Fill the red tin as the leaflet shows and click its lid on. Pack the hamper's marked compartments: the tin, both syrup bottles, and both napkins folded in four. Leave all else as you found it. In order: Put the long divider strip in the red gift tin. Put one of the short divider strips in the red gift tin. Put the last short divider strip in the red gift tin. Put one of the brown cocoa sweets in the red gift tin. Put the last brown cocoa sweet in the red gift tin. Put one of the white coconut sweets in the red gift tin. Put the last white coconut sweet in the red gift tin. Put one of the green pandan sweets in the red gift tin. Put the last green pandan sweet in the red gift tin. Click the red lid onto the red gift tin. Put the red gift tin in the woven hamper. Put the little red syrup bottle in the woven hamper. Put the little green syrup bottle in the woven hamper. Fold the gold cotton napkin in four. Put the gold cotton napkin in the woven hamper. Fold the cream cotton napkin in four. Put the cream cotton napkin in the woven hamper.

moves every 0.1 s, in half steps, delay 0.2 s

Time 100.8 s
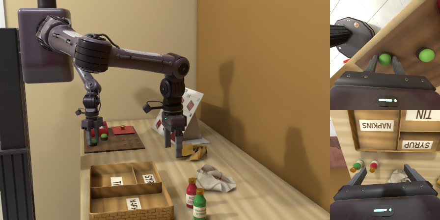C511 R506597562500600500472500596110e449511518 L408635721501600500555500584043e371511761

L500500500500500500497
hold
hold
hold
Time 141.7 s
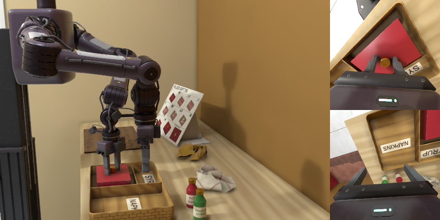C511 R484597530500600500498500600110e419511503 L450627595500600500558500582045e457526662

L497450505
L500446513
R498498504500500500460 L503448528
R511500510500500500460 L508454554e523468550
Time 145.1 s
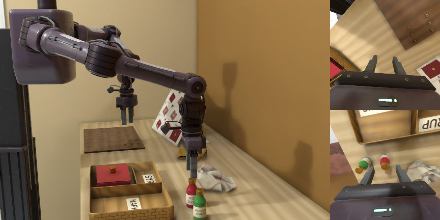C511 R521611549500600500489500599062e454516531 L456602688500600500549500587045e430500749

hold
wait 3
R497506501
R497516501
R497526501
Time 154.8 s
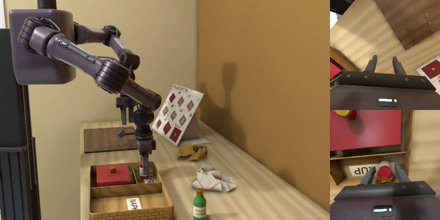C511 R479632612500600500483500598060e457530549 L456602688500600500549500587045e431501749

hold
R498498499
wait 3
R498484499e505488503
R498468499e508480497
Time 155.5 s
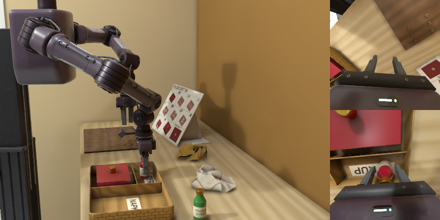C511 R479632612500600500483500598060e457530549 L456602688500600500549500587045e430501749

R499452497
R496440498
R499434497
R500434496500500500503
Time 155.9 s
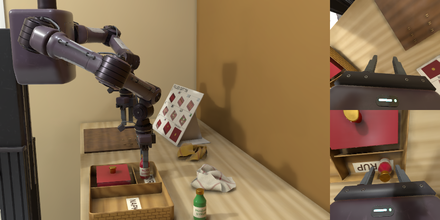C511 R479624612500600500483500598060e458526547 L456602688500600500549500587045e431501749

R507440481e509454484
R519448463e505446474
R533468438500502500500e493460462
R540490419
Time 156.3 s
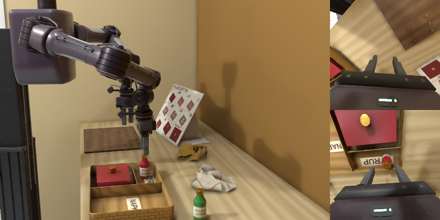C511 R481609608500600500483500598062e460516542 L456602688500600500549500587045e430500749

R545498413500502500500
R545500413
R545500413500502500500
R544498415
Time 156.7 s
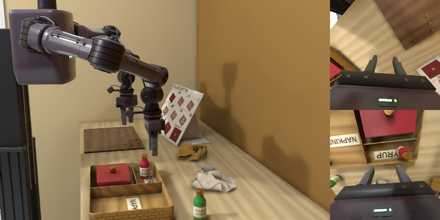C511 R490608593500600500484500599063e456513534 L456602688500600500549500587045e430501749

R545498417500502500500e486486478
R542498418e491486485
R543498416498502499500e495490491
R543500416
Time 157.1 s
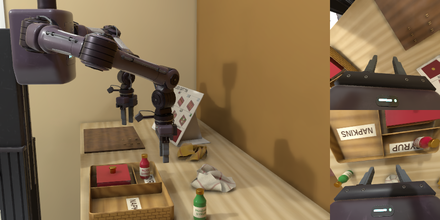C511 R500608574500600500485500599063e452510526 L456602688500600500549500587045e430500749

R546498415500502500500
R544498415500504500500
R544498415
R543498416
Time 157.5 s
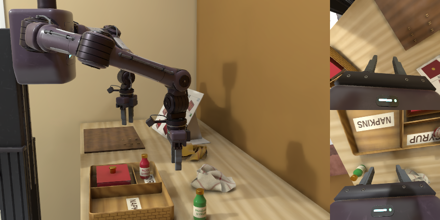C511 R510608555499600500487500599063e450508524 L456602688500600500549500587045e431500749

R545498417498502499500
R542500418
R537508429
R528518445501502498500
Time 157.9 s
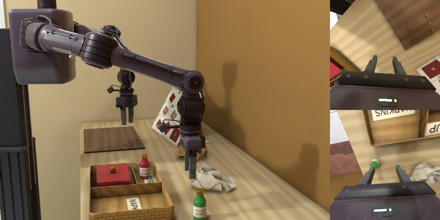C511 R521608534499600500488500599063e453509528 L456602688500600500549500587045e430500749

R514522469
R502522490
R496512500
R493502501498500499500
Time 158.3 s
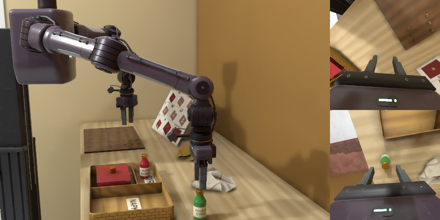C511 R526613526500600501489499599063e458514536 L456602688500600500549500587045e430500749

hold
hold
R497498503
hold
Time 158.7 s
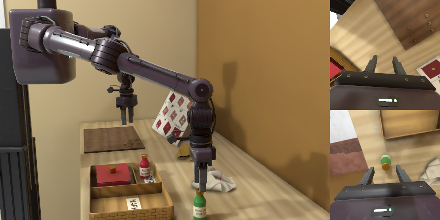C511 R525613526500600500489500599063e457514536 L456602688500600500549500587045e430500749

hold
hold
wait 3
R495506502
R495518502
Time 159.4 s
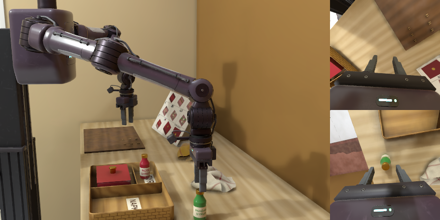C511 R526613527500600500489500599063e457514536 L456602688500600500549500587045e430500749

R495530502e513522535
R495536502e513530543
R495540502e512540554
R494542504e510544560
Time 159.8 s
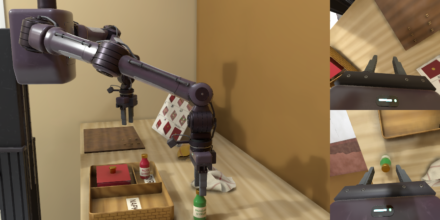C511 R526618527500600500489500599063e458516539 L456602688500600500549500587045e430500749

R494540504e503544554
R495536502e497540540
R495528502e495530524
R495520502e494520513
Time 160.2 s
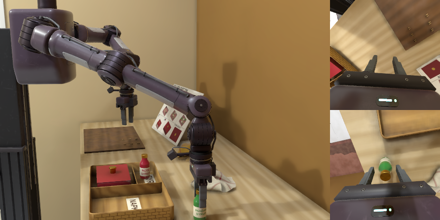C511 R526628527500600500489500599063e460527552 L456602688500600500549500587045e430500749

R493510501
R493500501
hold
hold
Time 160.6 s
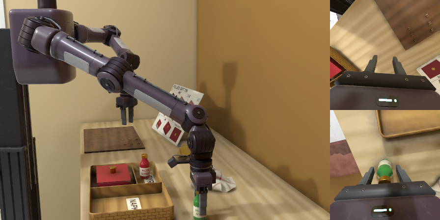C511 R526633527500600500489500599063e459529553 L456602688500600500549500587045e430500749

hold
hold
R493496501500500500496
hold
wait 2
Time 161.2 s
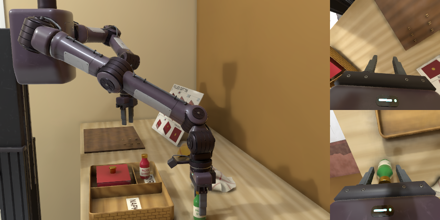C511 R526633527500600500489500599063e459529553 L456602688500600500549500587045e430500749

hold
R493496501500500500496
hold
R495496502500500500496
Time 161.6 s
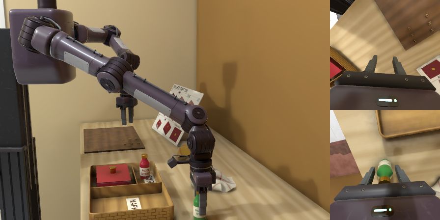C511 R526633527500600500489500599055e459529553 L456602688500600500549500587045e430500749

R495496502
R493496501500500500496
hold
R493496501501500498496
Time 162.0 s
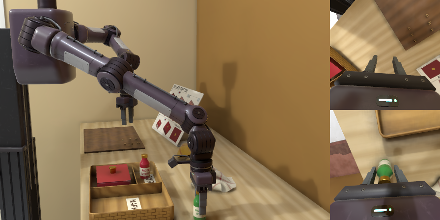C511 R526633527499600500489500599047e459529553 L456602688500600500549500587045e430500749

hold
R493496501500500500496
hold
R495496502498500499496
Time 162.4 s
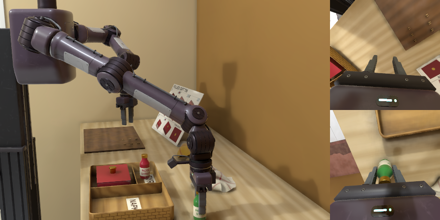C511 R526633527500600500489500599040e459529553 L456602688500600500549500587045e430500749

hold
hold
hold
R493496501500500500505
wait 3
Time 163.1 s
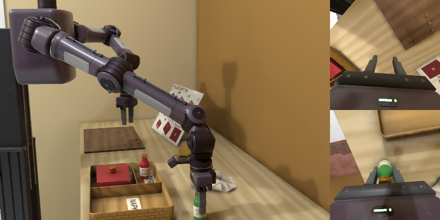C511 R526633527500600500489500599039e459529553 L456602688500600500549500587045e430500749

R494482499e505480485
R494466499e507460466
R494446499e504448453
R489436504e500444447
R487430509e492442446
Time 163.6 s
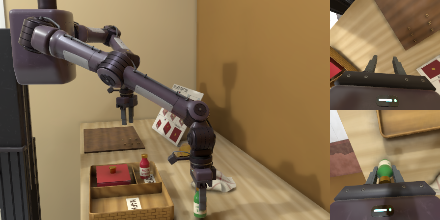C511 R526628527500600499489501599039e460525549 L456602688500600500549500587045e430501749

R480438519e488448450
R466460541e482462452
R454482562502498501500e475474458
R449492573
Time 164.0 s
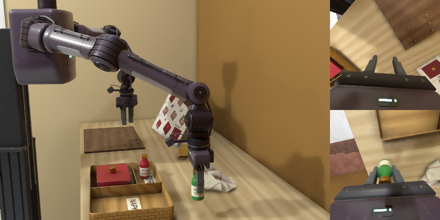C511 R522615531500600499489501599039e456509532 L456602688500600500549500587045e430500749

R448494575500498500500
R446498574500496500500
R447498572
R448500571502498501500
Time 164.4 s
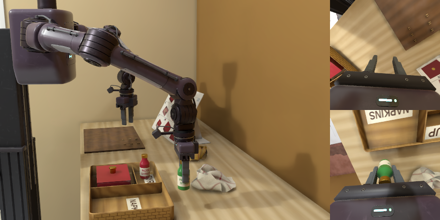C511 R513614545500600499488501599039e452507526 L456602688500600500549500587045e430500749

R448500571
R448498569500498500500e507502508
R449496571500496500500e510500511
R449496571e511504514
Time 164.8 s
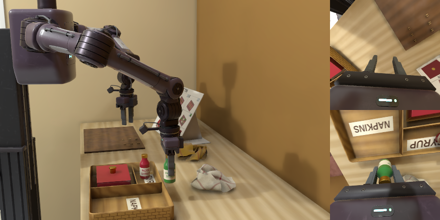C511 R500614563500600500486500599039e450507523 L456602688500600500549500587045e430500749

R448498569500498500500e512508517
R449498571500498500500e515508520
R450500570502496501500
R457508560
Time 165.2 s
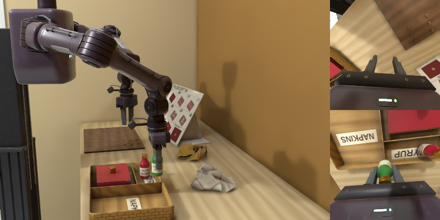C511 R490614578501600500484501599039e452508526 L456602688500600500549500587045e431500749

R466518544
R480522524
R493520506
R499510497
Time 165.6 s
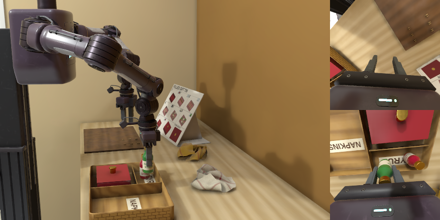C511 R483617588500600500483500598039e454511529 L456602688500600500549500587045e431500749

hold
R496498498
hold
hold
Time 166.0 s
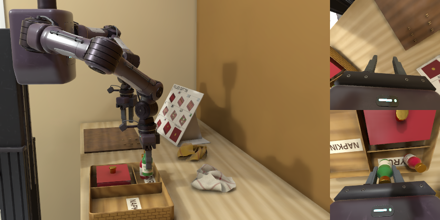C511 R483619588500600500483500598039e454513530 L456602688500600500549500587045e431500749

hold
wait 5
R498516499
R498534499
R498542499
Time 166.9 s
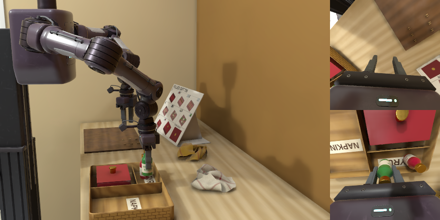C511 R483619588500600500483500598039e454513531 L456602688500600500549500587045e430500749

R500540500
R498532499e506512516
R496522498
R498512499
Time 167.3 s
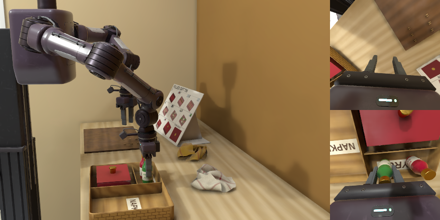C511 R483628588500600500483500598039e454517533 L456602688500600500549500587045e430500749

R498508499
R498504499
hold
hold
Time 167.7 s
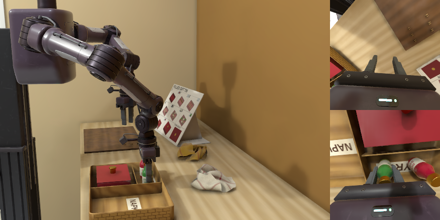C511 R483632588500600500482500598039e455519534 L456602688500600500549500587045e431500749

R498502499500500500521
hold
hold
hold
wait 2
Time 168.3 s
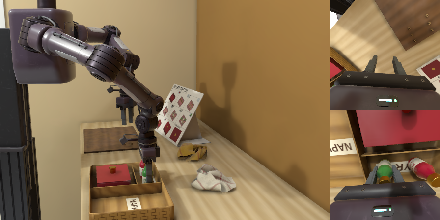C511 R483632588500600500482500598053e455519535 L456602688500600500549500587045e431500749

R496496498
hold
R498498499
hold
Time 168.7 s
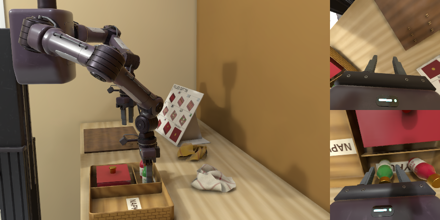C511 R483632588500600500482500598060e455519534 L456602688500600500549500587045e431500749

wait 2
R498486499
R498470499
R498452499
R498442499
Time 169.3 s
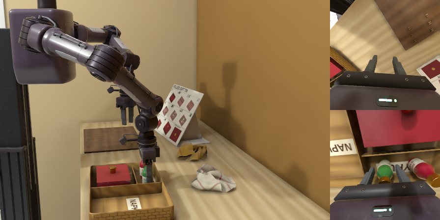C511 R483631588500600500482500598060e455518534 L456602688500600500549500587045e431500749

R499438497
R503436499e502464490
R515432491
R525432483
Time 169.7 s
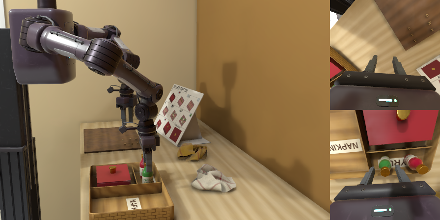C511 R483617588500600500482500598060e454511530 L456602688500600500549500587045e431500749

R525444483
R519460487
R510478493
hold
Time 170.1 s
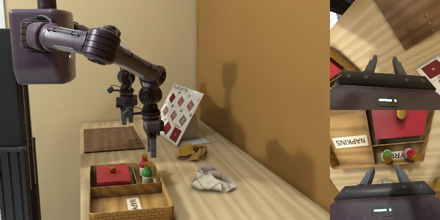C511 R488604585500600500482500598060e453505527 L456602688500600500549500587045e431500749

hold
hold
hold
hold
hold
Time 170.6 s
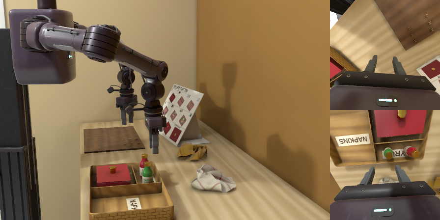C511 R489603585500600500482500598060e453504527 L456602688500600500549500587045e430500749

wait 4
B505501503
B513502509
B523504515
L504502502500498500500 B531506521
B538507525
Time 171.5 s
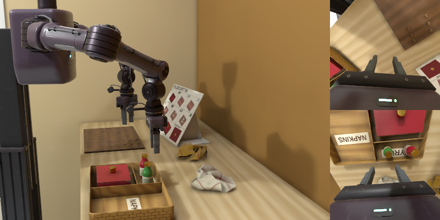C511 R491602586500600500481500598060e457504529 L457601689500600500548500588045e432500750

B542507528
B544508530
B543508529
B539508526
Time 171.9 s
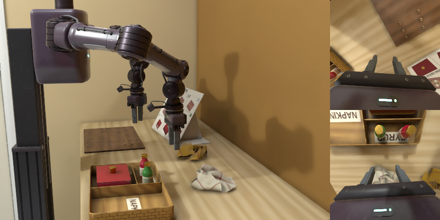C511 R514603601500600500473500596060e487504542 L471602700500600500540500592045e440501759

L496498500 B533506523
B526505518
B517503512
B507501505
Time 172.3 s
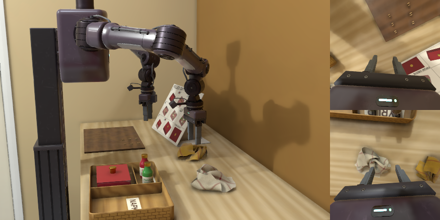C511 R531603616500600500466500594060e507504553 L481602711500600500532500595045e445500767

hold
hold
hold
hold
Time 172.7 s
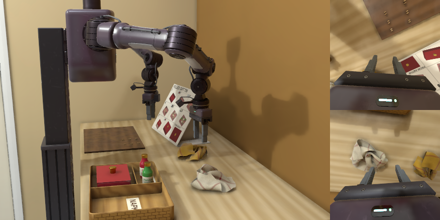C511 R534603618500600500464500593060e510504554 L483602713500600500531500595045e446500768

hold
hold
hold
hold
